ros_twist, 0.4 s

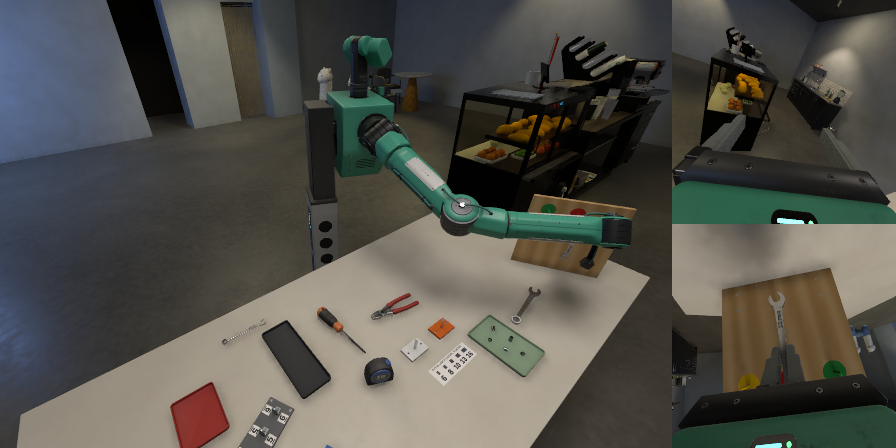R 605 -660 201, 45 66 -59, -82 57 1, 9. L 421 513 457, 100 4 -7, 6 -97 23, 110. Base. Camera -315 -1291 785, 17 83 -54, 98 -21 -2

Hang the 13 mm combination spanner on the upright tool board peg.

right_twist: {linear: {x: 0.032, y: 0.046, z: -0.009}, angular: {x: 0.00, y: 0.00, z: -0.01}}
right_gripper: {position: 0.000}
left_twist: {linear: {x: 0.000, y: 0.001, z: 0.000}, angular: {x: 0.00, y: 0.00, z: 0.00}}
left_gripper: {position: 0.110}
cmd_vel: {linear: {x: 0.000, y: 0.000}, angular: {z: -0.002}}
